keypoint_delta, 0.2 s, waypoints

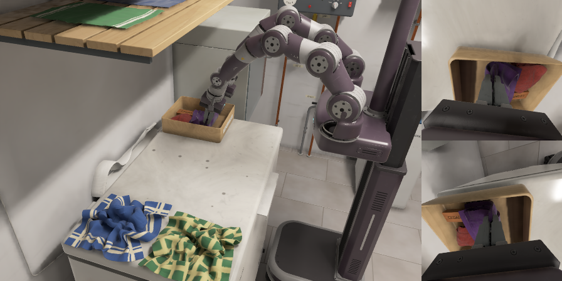R 45 734 1419, -28 96 -3, 91 26 -32, 8. L 3 734 1295, -20 96 21, -91 -26 32, 8. Base. Camera 812, 1 54 84, 100 -2 0

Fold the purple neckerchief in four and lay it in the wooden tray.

R505511499511503496503499499 L504511499512504496504500498 B500500500
